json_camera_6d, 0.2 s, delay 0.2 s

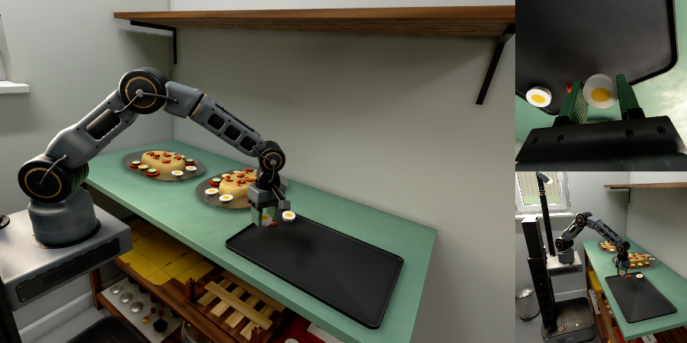R 18 134 819, -8 92 38, -82 15 -55, 41. Base. Camera 495, 8 -92 -38
{"arm": {"position": [0.018, 0.134, 0.819], "rotation": [0.565, 0.355, -0.745, -0.821, 0.151, -0.551], "gripper": 0.041}, "base": [0.000, 0.000, 0.000]}

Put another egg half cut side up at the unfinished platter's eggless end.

{"arm": {"position": [-0.058, 0.079, 0.876], "rotation": [0.591, 0.348, -0.728, -0.803, 0.164, -0.573], "gripper": 0.040}, "base": [0.000, 0.000, 0.000]}
